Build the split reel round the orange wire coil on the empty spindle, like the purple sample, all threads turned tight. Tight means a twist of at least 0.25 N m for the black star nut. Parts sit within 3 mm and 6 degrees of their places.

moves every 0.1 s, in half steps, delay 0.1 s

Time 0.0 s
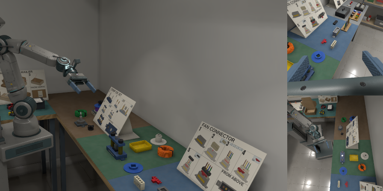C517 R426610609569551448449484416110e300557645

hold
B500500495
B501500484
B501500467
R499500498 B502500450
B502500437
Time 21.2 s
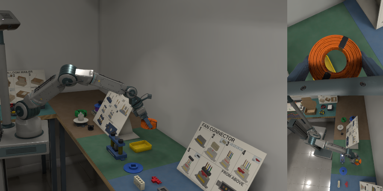C517 R509664642554584507514499401093e398590617

R381500509501488502500e417442468
R382508511503488501500e420452471
R382510517500488500500e422456476
R383510524500486500500e425458488
R385512529501486502500e430462495
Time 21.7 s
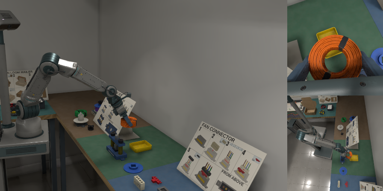C517 R478665645553584513524499403093e377575610

R388514539503486501500e436466505
R392512548503486501500e440464521
R396512559500486500500e444464539
R399512567500486500500
R406514574500486500500e459472550
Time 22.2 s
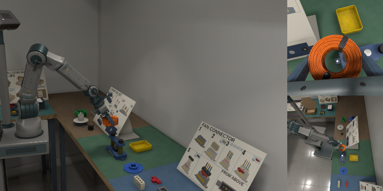C517 R450668657551584519536500407093e360565614

R413512580501486502500
R423512590503486501500
R430512591502488499500
R445508581500490500500
R460504564500492500500
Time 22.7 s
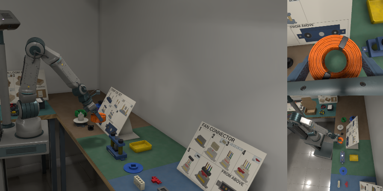C517 R429672678548584526547500412093e350558632

R471506552503494501500
R474506551502494499500
R479504545500494500500
R482500537
R487500528500498500500e493500531
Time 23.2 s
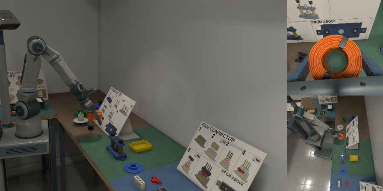C517 R422673692546584528552501414093e347556645

R486502531502496499500e491500533
R485502534e491500531
R484500532500496500500e491502527
R485500529500496500500e492502524
R484502532500496500500e492502524
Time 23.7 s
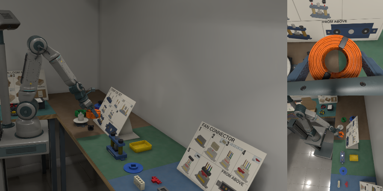C517 R419674699545584530554501416093e346556652

R483502534500496500500e491504527
R483502534500496500500e490502525
R483500534500496500500e492504523
R483500534500496500500e492504523
R482500532502496499500e492504523
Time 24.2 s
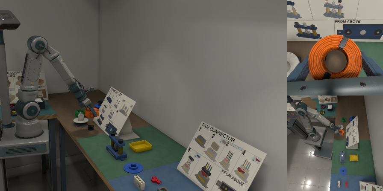C517 R415675708544584531557501418093e344556658

R476504543502494499500e488504530
R468506562500494500500e485506540
R458506576499492498500e480508548
R449508586500490500500e473510553
R437508593502488499500e466514556
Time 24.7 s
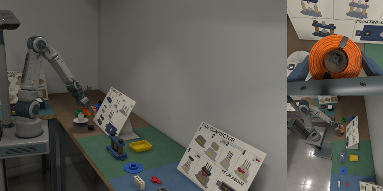C517 R407677722543584533561500421093e340558667

R429510594500488500500
R424510587500488500500
R435508566500490500500
R450504543502492499500
R473500519
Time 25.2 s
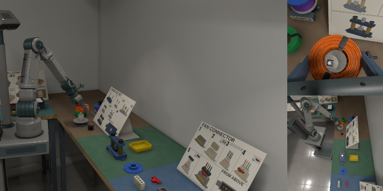C517 R390680744539584537569500427093e330561681

R489498504
hold
hold
R502512499
R503528501
R503542501
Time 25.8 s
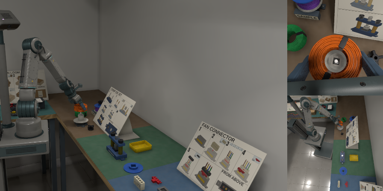C517 R387681745539584538569501428093e328562683

R500546500
R499544498
R499540498
R499540498
R499542498
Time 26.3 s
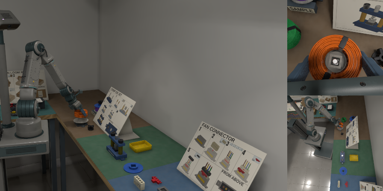C517 R388693746539584538569501428093e327569695

R499534498
R499522498
R499508498
hold
R500500500
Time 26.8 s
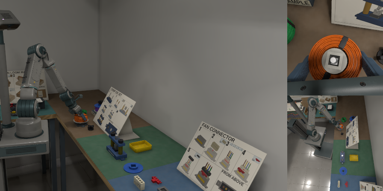C517 R388700745539584538569501428093e326574703

hold
R500502500500500500516
hold
hold
R500500500501500502500
R499496498
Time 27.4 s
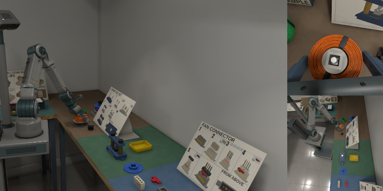C517 R388701745539584538569500428109e326575704

R497480497
R493458494
R491428486500502500500
R493406477500504500466
R506402461500506500500
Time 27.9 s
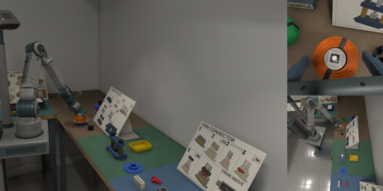C517 R387692744539584538569501428109e326568695

R526414445498508501500
R553444431499508503500
R567472423498508501500
R565490430500508500500
R552496446500508500500
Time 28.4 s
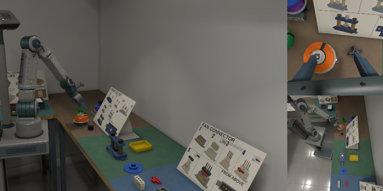C517 R395674729540584535564501424075e332557668

R549498454500506500500
R546498457498506501500
R540498459
R535498463500504500500
R535500463500504500500
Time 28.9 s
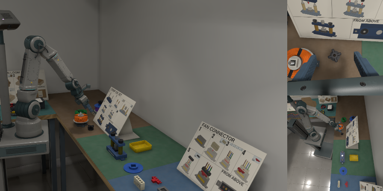C517 R408673717542585532560501420075e340556661

R536500465500504500500
R537500462500504500500
R537498462500504500500
R537498462500506500500
R537500462
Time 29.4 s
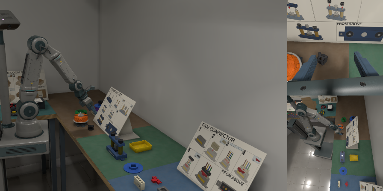C517 R417673708543585531558501418075e346556655

R536500460500504500500
R542498452499506503500
R544498447499506503500
R549500443500506500500
R556500429500508500500
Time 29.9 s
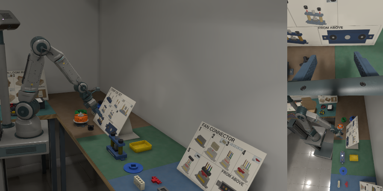C517 R427673697543585529554501416075e352557648

R567500417500510500500
R571498406498510501500
R570498404498510501500
R566498404500510500500
R563498403500510500500
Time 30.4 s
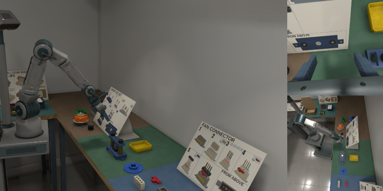C517 R444673676545586525547501412075e361561632

R561498402500510500500
R558498401498510501500
R558500399498510501500
R556498399500510500500
R553498398500510500500
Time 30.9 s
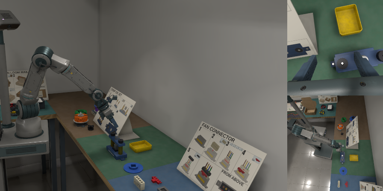C517 R460672650547586520539500408075e367569612

R550498397498510501500
R550500397498508501500e507566407
R550500397500508500500e507576405
R549504393500510500500e508580415
R549512398498512501500e511582427
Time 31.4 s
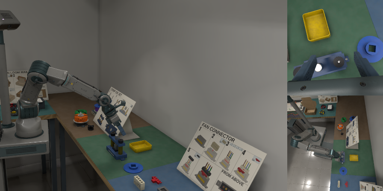C517 R474672623547586517532501405075e369584588

R546528403498512501500e518582440
R544546408500512500500e522580451
R534568427500512500500e526568468
R525584448498512501500e528554485
R515576471498508501500
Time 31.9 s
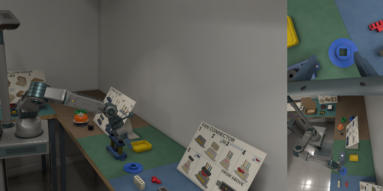C517 R484679600548587512523501403075e374605574

R506556487498506501500
R501530497
R498510501499502498500
R498500501
hold
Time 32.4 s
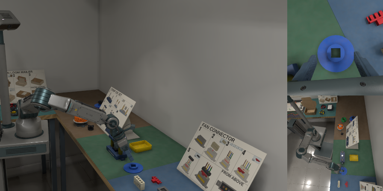C517 R487694594548587508517500401075e378611573

R503502501
R507520502
R513540501502500499500
R520558501
R523564504
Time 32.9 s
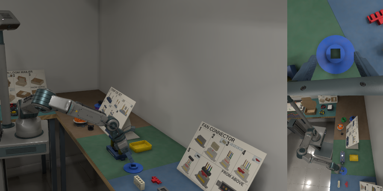C517 R488698594549587508517500401075e380613573

R517552504
R510532503
R504512500
hold
R500500500
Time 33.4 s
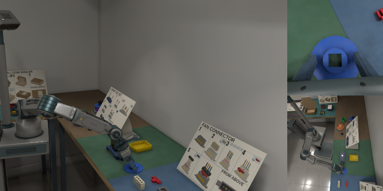C517 R492709595549587509517501401075e385620574

R499500498500500500462
hold
hold
hold
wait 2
R499478503
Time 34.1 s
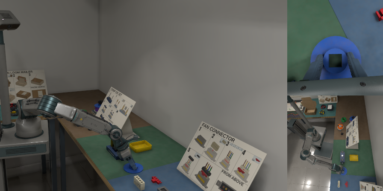C517 R492709595549587509517501401048e385620574

R499454503500498500500
R496424506e478468498
R492406512500498500500e472458500
R486392520500496500500
R478394532500494500500
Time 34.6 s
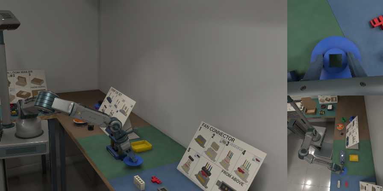C517 R491695596549587509518500402048e381613574

R470402544500494500500
R463412555500494500500
R453426567501494502500
R447442578501492502500
R441460587500492500500e466448522
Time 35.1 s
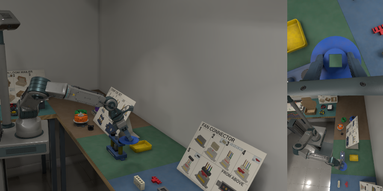C517 R483671608548587512523500403048e372597578

R439474592500492500500
R437488593501494502500
R437498593501494502500
R435506593500492500500
R435510593500492500500
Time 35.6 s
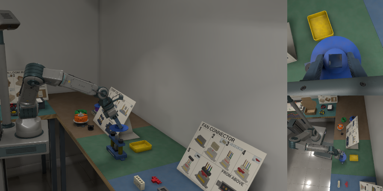C517 R467665632547587514529500404048e365583587

R435512593501492502500
R435512593501494502500
R437512593502494499500
R437512593500492500500
R435514593501492502500
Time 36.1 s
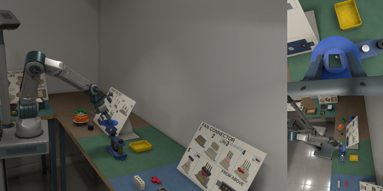C517 R450668656546587518535500406048e361571602

R435514593501494502500
R435512593500494500500
R437512593500492500500e488472582
R437512593500492500500e489478577
R436514591500494500500e492484574
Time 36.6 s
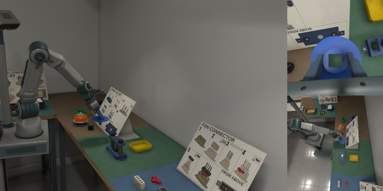C517 R433671681545587520541500409048e358562623

R435512593500494500500e495488570
R437512593502492499500
R437512593502492499500
R437512593501494502500
R438512595501494502500
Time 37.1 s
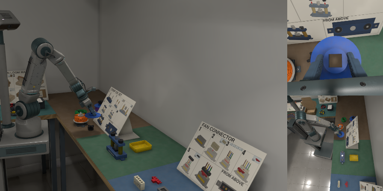C517 R416675705544587523546501411048e358559640

R437514593500494500500
R435514593500492500500e554522546
R435512593500492500500e554528552
R439512592503492501500e551530560
R441512587503494501500e540530564
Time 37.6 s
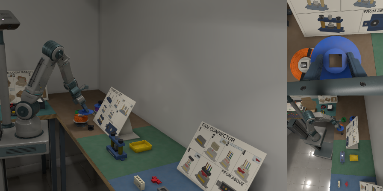C517 R400678727542587525551500414048e370564652

R452508570500494500500e528526556
R465506550e518520542
R481502524
hold
hold
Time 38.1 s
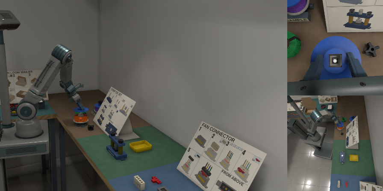C517 R388680745540587527555501416048e377569665

hold
R500500500
R500502500
R498512501
R499526503
R499534503503500501500
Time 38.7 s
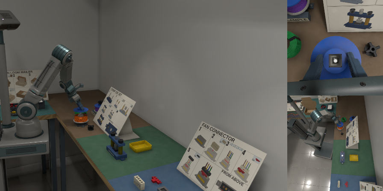C517 R388681745540587527555501416048e377570665

R500536500
R499528498
R499520498
R500516500
R500514500
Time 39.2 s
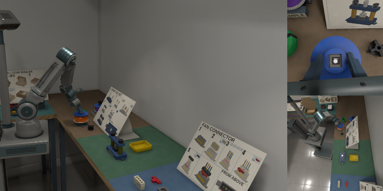C517 R387689745540587528555502416048e382574670

hold
R500502500
hold
hold
R500502500500500500524
hold
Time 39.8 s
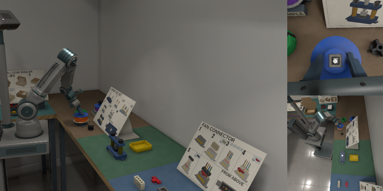C517 R387691745540587528555502416048e383575671

hold
hold
R499490498499500503500
R496474495500502504500
R498454488498508507500e476472464
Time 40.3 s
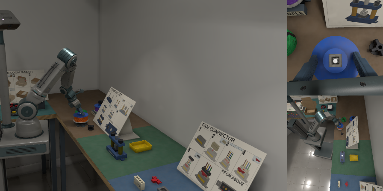C517 R387690745539588528555502416072e383575671

R501438476495516515500e471466447
R511444468493520520493e482476441
R522468462492522524500e506494448
R534500459490524525500
R544522458490524525500
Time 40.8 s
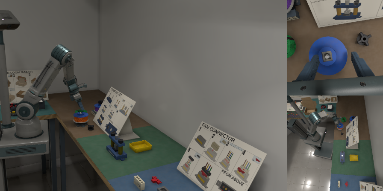C517 R390678738529594518540505409065e378569658

R547540456490524525500
R549548455490526525500
R550554457490526523500
R550554457490524523500
R544546464491520521500
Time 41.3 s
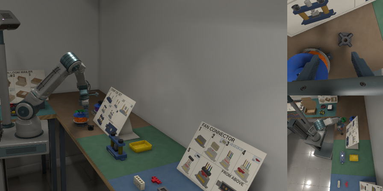C517 R403690727510599505518503402065e392579652

R532534473493514516500
R518520485497508508500
R509508495499504503500
hold
hold
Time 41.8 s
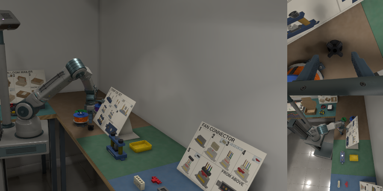C517 R409696722500600500508500400065e401587649

hold
R498518501
R498538501500502500500
R501554502
R500556500e522530519
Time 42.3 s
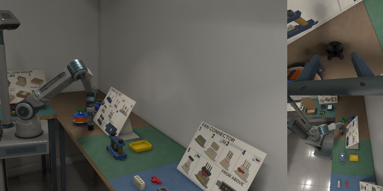C517 R409701722500600500508500400065e402589651

R500544500e518526514
R500528500e510516509
R500512500e504508505
hold
hold
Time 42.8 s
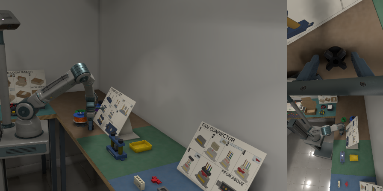C517 R409710722500600500508500400065e406594654

R500500500500500500460
R500500500500500500460
R500500500500500500460
R500500500500500500485
hold
